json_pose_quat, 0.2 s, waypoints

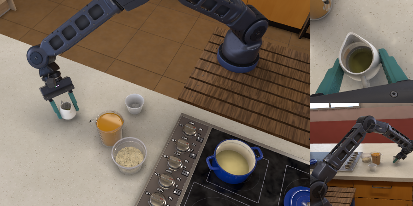R 631 618 953, -55 33 -76, 52 85 0, 58. Camera 79 1118 1893, 23 -57 -79, -91 -42 3
{"arm": {"position": [0.631, 0.618, 0.953], "rotation": [0.331, -0.254, -0.904, -0.091], "gripper": 0.058}}

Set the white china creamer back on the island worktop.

{"arm": {"position": [0.632, 0.619, 0.936], "rotation": [0.330, -0.254, -0.905, -0.092], "gripper": 0.048}}
